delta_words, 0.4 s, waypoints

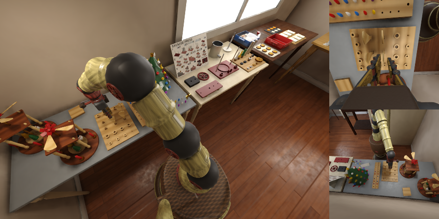R -368 694 408, -1 100 0, 55 0 -84, 20. Base. Camera 1589, 0 84 54, 100 -1 0

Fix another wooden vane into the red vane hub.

R left 1 down 47 near 1 cw 1 B500500500
